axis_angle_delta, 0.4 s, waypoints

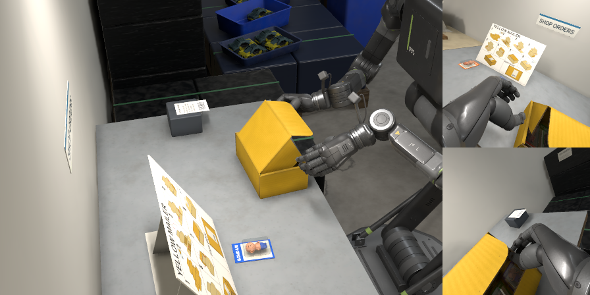R 460 -135 123, 84 40 -37, 43 -90 0, 0, tips 17 39 124, 21 53 124, 4 54 124, -13 53 121, -28 54 109. L 443 150 169, 60 -56 -57, -69 -72 -2, 37, tips 15 -21 124, 21 -73 125, 4 -73 125, -12 -73 122, -27 -76 109. Base. Camera 842 1338 1085, -11 -81 -58, -98 17 -5

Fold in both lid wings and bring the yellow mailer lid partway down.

right position: 0.0 0.0 0.0; rotation: 0.33 0.75 0.57 0.1; thumb: -0.1 1.1 -0.4; index: 0.0 -0.6 -0.2; middle: 0.0 0.1 0.0; ring: 0.0 0.0 0.0; little: 0.0 0.1 0.0
left position: 1.6 0.4 2.7; rotation: 0.39 0.47 -0.79 17.9; gripper: 4.9; thumb: 0.0 0.5 0.0; index: 0.0 -0.6 0.0; middle: 0.0 -0.5 0.0; ring: 0.0 -0.5 0.0; little: 0.0 -0.5 0.0
base: 0.0 0.0 0.0
